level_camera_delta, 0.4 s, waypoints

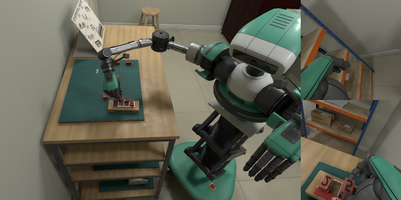R -93 721 728, 34 94 0, 3 -1 -100, 17, tips 15 25 124, 16 69 125, 6 45 63, -10 43 56, -22 42 51. L 344 484 281, 0 100 0, 80 0 60, 96, tips 15 12 123, 21 -106 124, 4 -106 125, -13 -107 122, -28 -104 102. Base. Camera 816, 6 71 71, 100 -8 0

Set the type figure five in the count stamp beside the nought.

R499511499502502499485t501511498i501489497m500500500r500500500l500500500 L500500500 B500500500
